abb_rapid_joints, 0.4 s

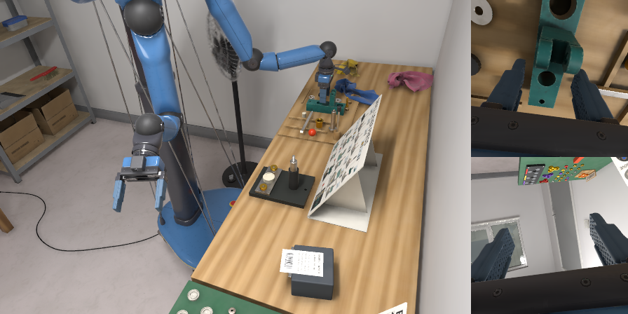R joints 63 -6 131 -8 -61 7, 279 -656 1108, 31 -85 -42, 94 34 0, 94. L joints 23 16 82 0 -99 157, 499 398 864, -1 1 -100, 0 -100 -1, 58. Torso joints 749. Base. Camera 802 -1102 1717, -37 70 -61, 91 40 -10
T_ROB_R: MoveAbsJ [62.6,-5.5,131.0,-7.7,-60.9,7.0], vmax, fine, tool0;
T_ROB_R: g_MoveTo 94.0;
T_ROB_L: MoveAbsJ [23.3,16.4,82.4,-0.4,-98.9,156.8], vmax, fine, tool0;
T_ROB_L: g_MoveTo 58.1;
Set_torso [748.6];
Set_base [0.0,0.0,0.0];

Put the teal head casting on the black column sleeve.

T_ROB_L: MoveAbsJ [23.4,16.4,76.1,0.0,-92.5,156.2], vmax, fine, tool0;
